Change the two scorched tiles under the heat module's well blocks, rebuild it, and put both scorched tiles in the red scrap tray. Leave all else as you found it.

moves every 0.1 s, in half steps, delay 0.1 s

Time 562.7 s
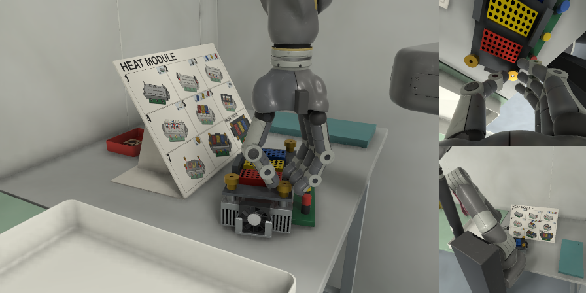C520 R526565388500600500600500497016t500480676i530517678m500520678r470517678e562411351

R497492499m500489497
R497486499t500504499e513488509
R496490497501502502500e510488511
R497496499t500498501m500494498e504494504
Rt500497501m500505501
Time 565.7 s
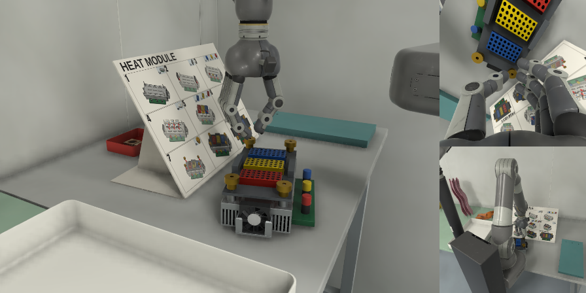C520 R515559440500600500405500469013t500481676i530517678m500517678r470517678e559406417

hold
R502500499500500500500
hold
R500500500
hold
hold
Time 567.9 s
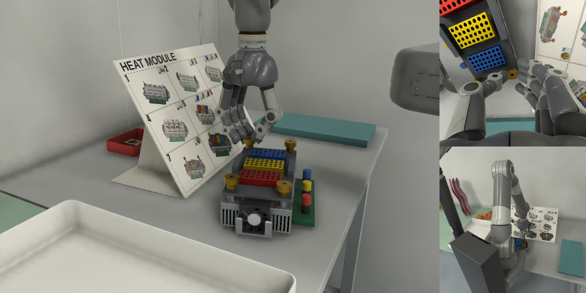C520 R515564442500600500431500572016t500480676i530517678m500519679r470517678e551409408

R499506498500614500500e472512458
R497506499500614500500
R497506499500612500500m500497499
R497506499500612500500t500500501
R497506499502612499500m500496499
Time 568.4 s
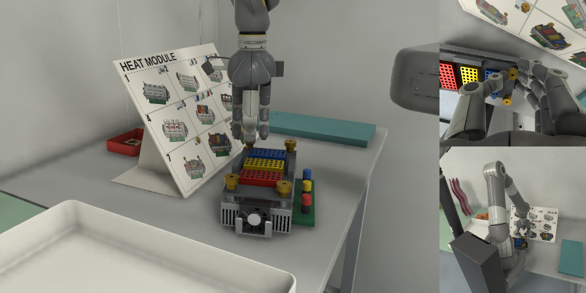C520 R515564441500600499530501595016t500480675i530517678m500520679r470517678e545412398

R497506499502612499500
R497506499503612501500m500495498
R498504501500612500500e470530446
R498504501500612500500m500494498
R497506499502612499500t500501500m500494498
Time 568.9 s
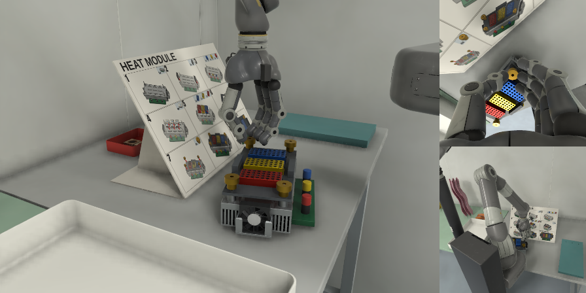C520 R515564441500600499598500520017t500479676i530517678m500520678r470517678e539418384

R498504501502612499500
R498504501500614500500t500502500m500493498
R498506501500614500500
R500504500500612500500m500492498
R500504500500604500500
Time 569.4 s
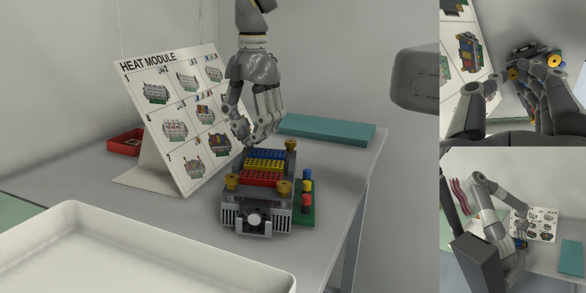C520 R515564441500600500565500424017t500480676i530517678m500520678r470517678e532429369

R498502501500566500500m500491497
R498496501500520500500
R498492501500482500500m500491497
R500488500500454500500t500503499m500491497
R500490500500424500500t500501499
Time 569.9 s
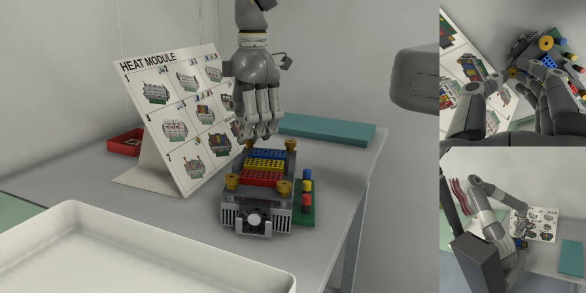C520 R515562441500600500556500417011t500481676i530517678m500515677r470517678e532430367

R501496502500400500500t500500499m500497499
R500500500500392500500t500499500m500504502
R500500500500392500500m500506502
R500498500500390500500m500506502
R500498500500390500500
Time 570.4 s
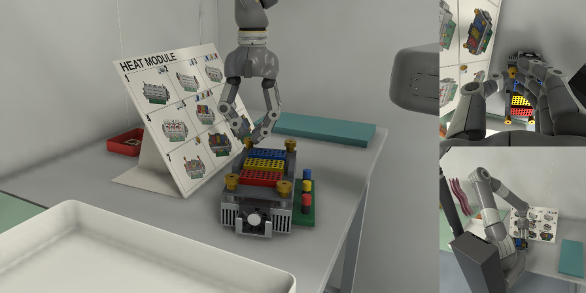C520 R515562441500600500600500503012t500481676i530517678m500516677r470517678e539418381

R500500500500392500500
R500500500500392500500
R500500500500390500500
R500500500500390500500
R500500500498392501500
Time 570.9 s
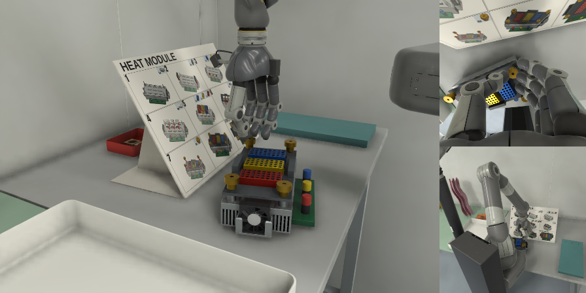C520 R515562441500600500547500588013t500481676i530517678m500517678r470517678e546411394

R500498500498392501500
R500498500500392500500
R500500500500392500500
R500500500500392500500
R501500502500390500500
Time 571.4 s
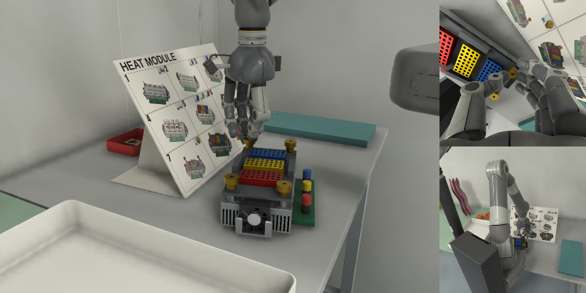C520 R515562441500600500447500585013t500481676i530517678m500517678r470517678e552408406

R503500501500390500500
R500500500500392500500e515496530
R500500500499392498500
R500500500499392498500
R500500500500392500500
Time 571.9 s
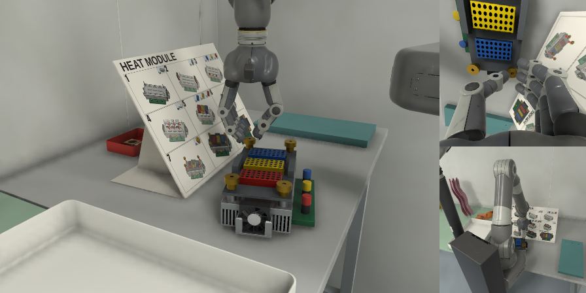C520 R515562441500600500400500496013t500481676i530517678m500517678r470517678e556407415

R500500500498392501500
R502500499500390500500
R500500500500390500500
R500500500500392500500
R500500500500392500500e514502529
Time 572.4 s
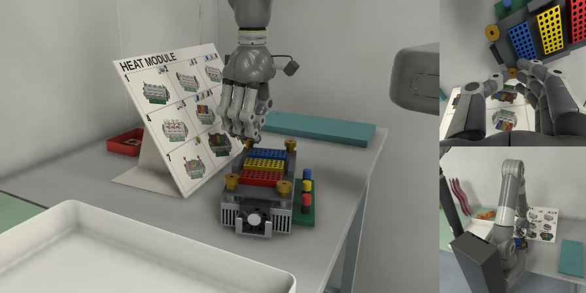C520 R515562441500600500454500411013t500481676i530517678m500517678r470517678e561407424

R500500500500392500500
R500500500500392500500
R501500502500392500500
R500502500500398500500
R500510500500438500500
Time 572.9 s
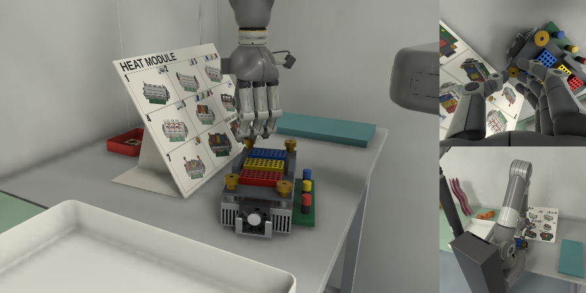C520 R515562441500600500552500415013t500481676i530517678m500517678r470517678e566408433

R500518500500480500500
R499514498
R500510500
hold
Rm500502502
R498510501500508500500m500502503
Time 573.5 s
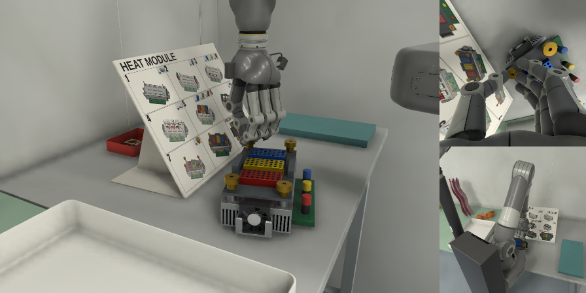C520 R515563441500600500560500420013t500480676i530517678m500516676r470517678e565409434

R498510501500548500500t500499500e485502483
R498510501500592500500m500503503e478498469
R498510501500612500500m500503503e474498466
R499510503500616500500m500504504
R499510503500618500500m500505504
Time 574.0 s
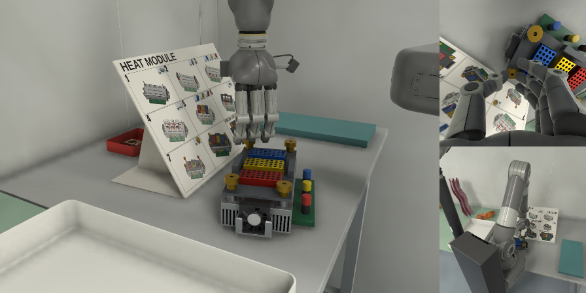C520 R515563441500600499497499400013t500479676i530517678m500515677r470517678e562408427

R499510503502618499500t500501500
R501510502502616499500m500506504
R501510502502616499500m500507504
R501510502502616499500
R500510500500616500500m500508504
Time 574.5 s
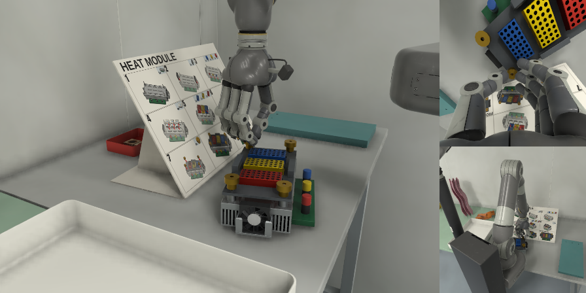C520 R515563441500600500410500456012t500480676i530517678m500515678r470517678e557408418

R500510500499616498500e469508462
R500506500499616498500t500501500
R498506496502616499500m500497498
R497504499503616501500m500495497
R497504499501616502500
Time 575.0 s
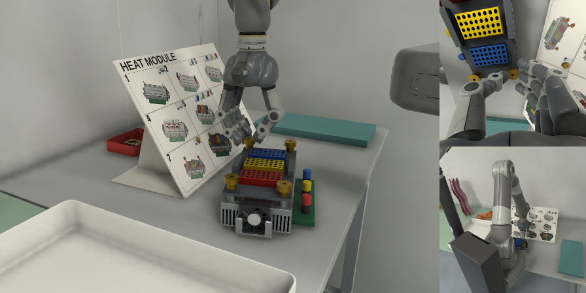C520 R515564441501600500419501559019t500480676i530517678m500522681r470517678e551409408

R497504499500616500500m500495497
R498504501500616500500
R498504501503616501500m500494497
R498504501503616501500e472518449
R498504501500616500500m500493498
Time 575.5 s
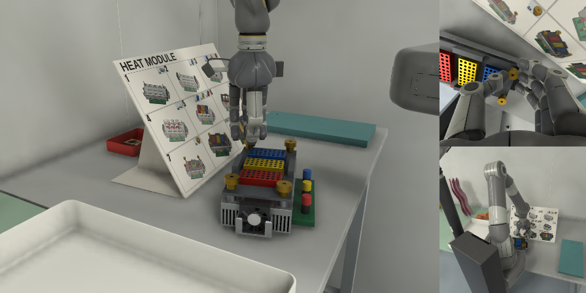C520 R515564441500600500514500599017t500480676i530517678m500521679r470517678e545412397

R496504502500616500500m500493498
R498504501502616499500m500492498
R498504501502616499500
R498504501502616499500m500492498
R498504501502618499500t500502501m500491497
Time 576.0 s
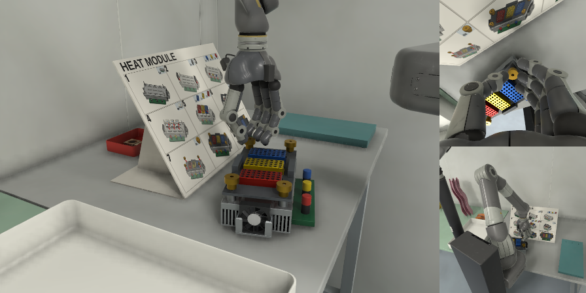C520 R515564441500600499594500534017t500480676i530517678m500520679r470517678e538419383

R498504501502616499500
R498504501502616499500m500491497
R498504501500616500500t500502500m500490497
R498506501500616500500
R498504501502608499500
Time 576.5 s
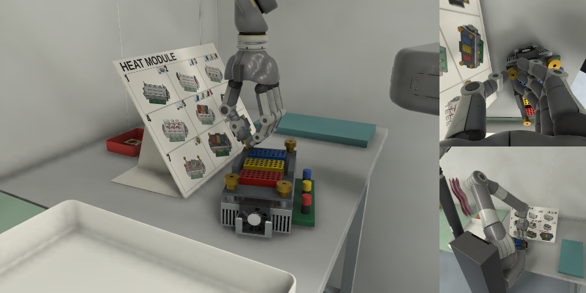C520 R515564441500600499574500432016t500480677i530517678m500519678r470517678e531430369

R498502501502568499500t500502499m500490497
R498498501500522500500
R499492503498484501500m500490496
R499488503500456500500t500503499
R499490503501426502500t500502499
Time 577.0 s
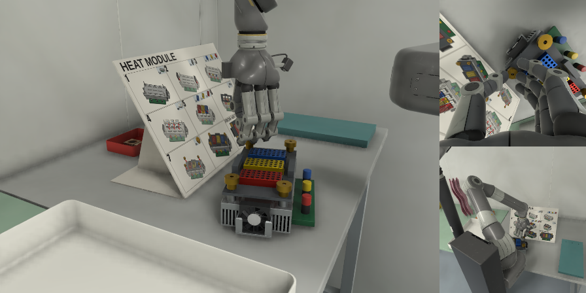C520 R515563441500600499551499414010t500481676i530517678m500514677r470517678e532431367

R499494503501402502500t500499500m500496499
R498498501500392500500t500499500m500504502
R500500500500390500500m500507503
R499500498500390500500m500507502
R500498500500392500500
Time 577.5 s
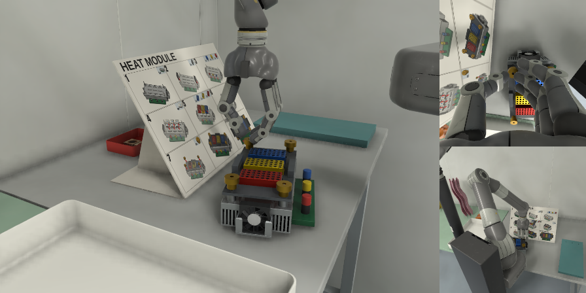C520 R515562441500600500600500492011t500481676i530517678m500515677r470517678e538419380

R500498500500392500500
R500500500500390500500
R500500500500390500500e523478545
R500498500500392500500
R500498500498392501500
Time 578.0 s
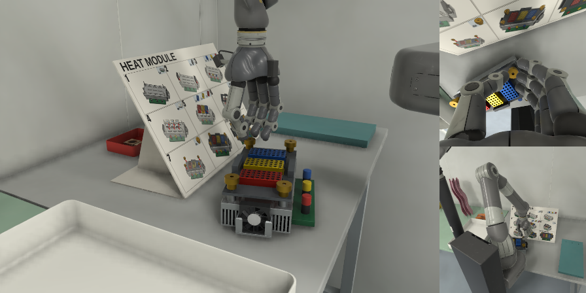C520 R515562441500600500556500583014t500481676i530517678m500518678r470517678e545412393

R502500499498392501500
R501500502500392500500
R500500500500390500500
R500500500500390500500
R501500502500392500500
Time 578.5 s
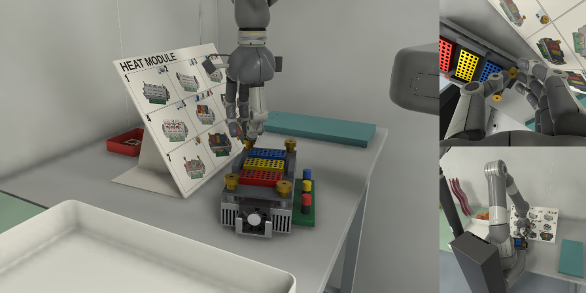C520 R515562441500600500456500590014t500481676i530517678m500518678r470517678e551408405

R502500499500392500500e515496530
R500500500500392500500
R500500500499392498500
R500500500499392498500
R500500500500392500500
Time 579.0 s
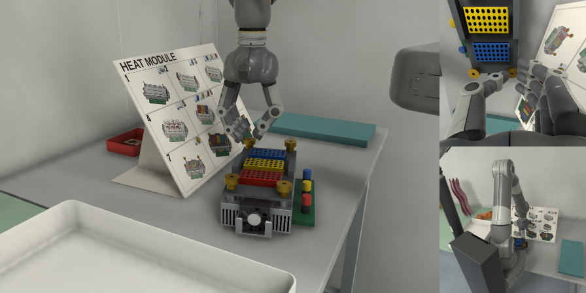C520 R515562441500600500400500507014t500481676i530517678m500518678r470517678e556407414

R500498500498390501500
R500500500498390501500
R501500502500392500500
R502500499500392500500
R500500500500392500500e514502527
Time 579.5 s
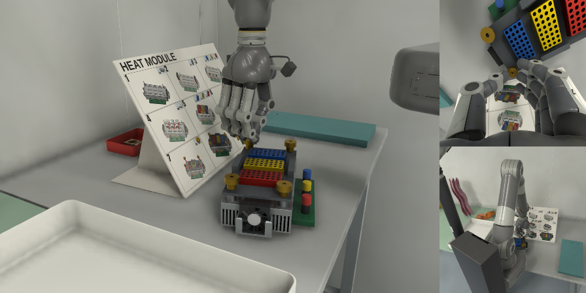C520 R515562441500600500445500417014t500481676i530517678m500518678r470517678e561407423

R500500500500392500500
R500500500500390500500
R500500500500390500500
R500502500500400500500
R500512500500438500500
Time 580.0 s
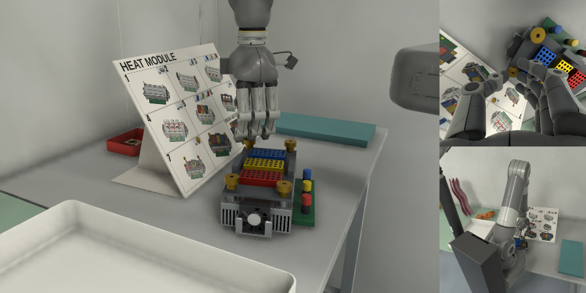C520 R515562441500600500544500410014t500481676i530517678m500518678r470517678e565408432

R500520500
R500514500
hold
Rt500499500
Rm500500502
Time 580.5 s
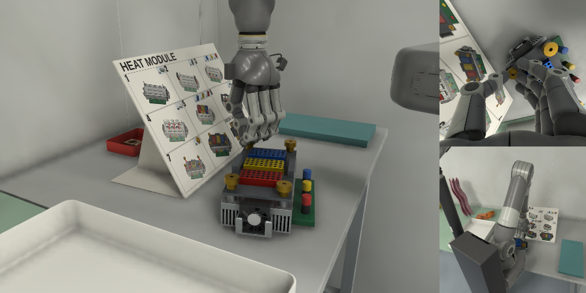C520 R515564441500600500560500420014t500481676i530517678m500517677r470517678e564409433

R500506500500508500500
R500506500500548500500t500499501
R498508501500592500500m500501502
R498508501500612500500e475498463
R499508503500618500500
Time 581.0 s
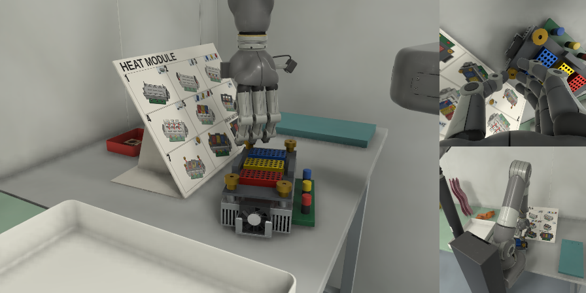C520 R515564441500600500508500400014t500480676i530517678m500517678r470517678e562409428

R500508500500618500500m500502502
R500508500502616499500t500501500
R501508502502616499500m500503502
R500508500500616500500
R500508500500616500500
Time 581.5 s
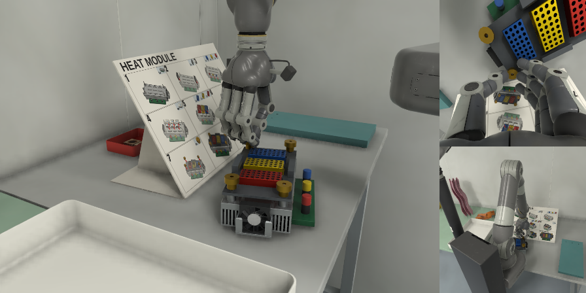C520 R515564441500600500415500447017t500480676i530517678m500520679r470517678e557408419

R500506500500616500500
R499506498500616500500m500499499e473504460
R499506498500616500500m500498499
R499504498500616500500t500501500m500497499
R499504498500616500500m500497499
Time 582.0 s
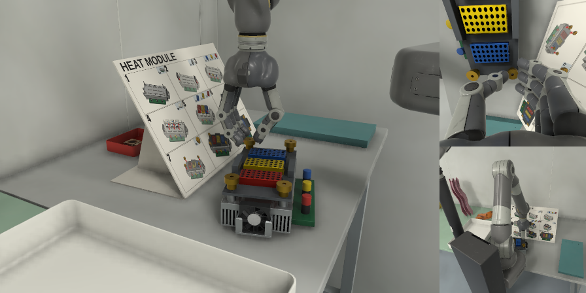C520 R515564442500600500413500550017t500480676i530517678m500520679r470517678e551409409

R497506499500616500500m500496498
R497504499501616502500
R497504499501616502500m500495498
R497504499500616500500
R496504500502616499500m500494498e470520446
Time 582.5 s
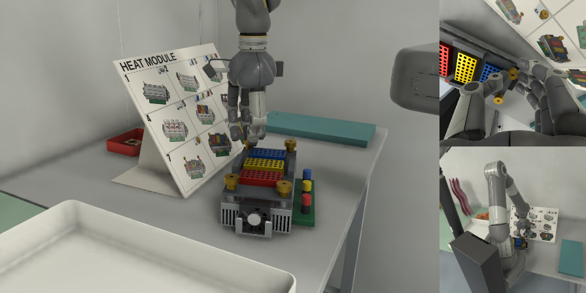C520 R516564441500600499503501600017t500480676i530517678m500520679r470517678e546411399

R496504500502616499500
R497504499503616501500m500494498
R498504501501616502500m500493498
R498504501500616500500t500502500
R496504502502616499500m500492497e468540440
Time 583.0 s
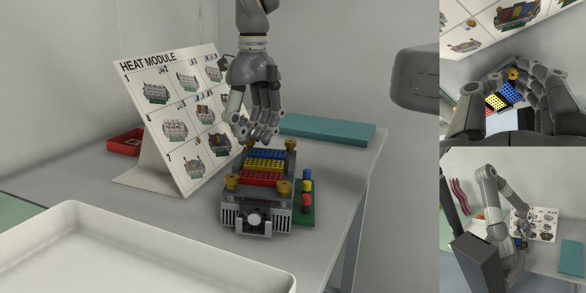C520 R515564441500600499590500544017t500480676i530517678m500520679r470517678e539418385

R496504502502616499500
R498504501502616499500m500492497
R499504503500616500500m500491497
R498504501500616500500
R498504501502616499500t500502500m500491497
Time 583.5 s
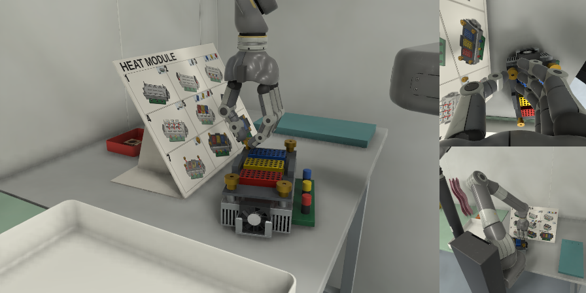C520 R515564441500600499581500441016t500480676i530517678m500519678r470517678e532429370

R499504503502608499500m500490497
R499500503500568500500
R499496503500522500500
R499490503500484500500t500503500m500490497
R498486501501456502500
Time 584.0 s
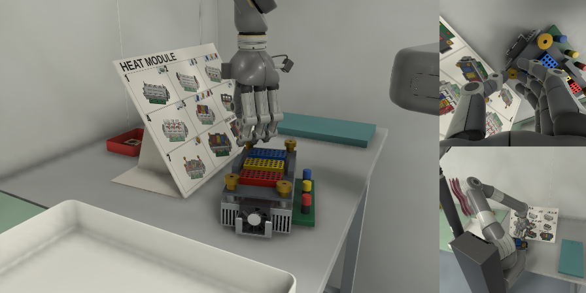C520 R515563441501600500547500412011t500480676i530517678m500515677r470517678e530434364

R498490501501426502500t500501500m500495498
R499496503500402500500t500499500
R501498502500392500500m500505502
R500500500500390500500m500507502
R499500498500390500500
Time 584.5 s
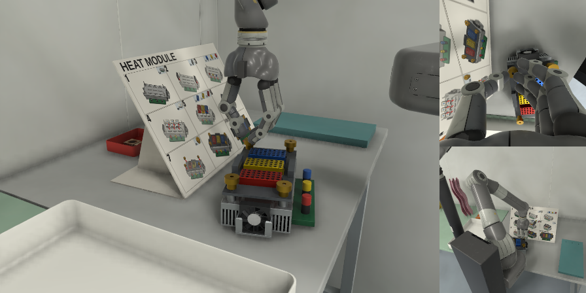C520 R515562441500600500598500482010t500481676i530517678m500514677r470517678e536422376

R497498499500390500500m500504501
R500498500500392500500
R501500502500392500500
R500500500500392500500
R500498500498392501500
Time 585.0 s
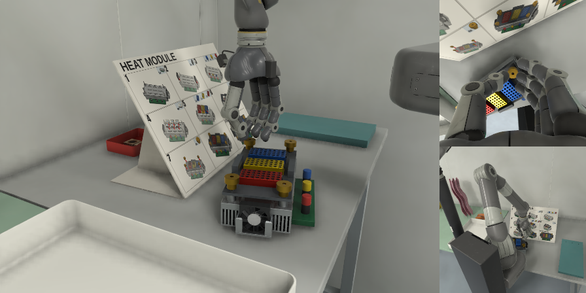C520 R515562441500600500565500576014t500481676i530517678m500518678r470517678e543414389

R502498499498390501500e522482543
R500500500500392500500
R500500500500392500500
R500500500500392500500
R501500502500390500500
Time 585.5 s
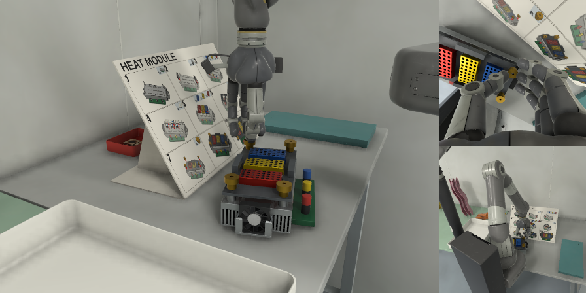C520 R515562441500600500466500594014t500481676i530517678m500518678r470517678e549409401

R502500499500390500500
R500500500500392500500
R500500500499392498500
R500500500499392498500
R500500500498392501500
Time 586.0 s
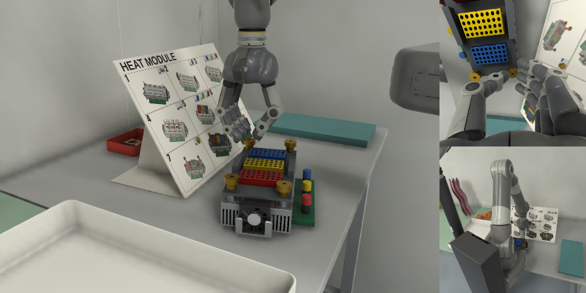C520 R515562441500600500401500517014t500481676i530517678m500518678r470517678e554407411

R500498500498392501500
R501498502500392500500
R500500500500392500500e514500527
R500502500500390500500
R500500500500390500500
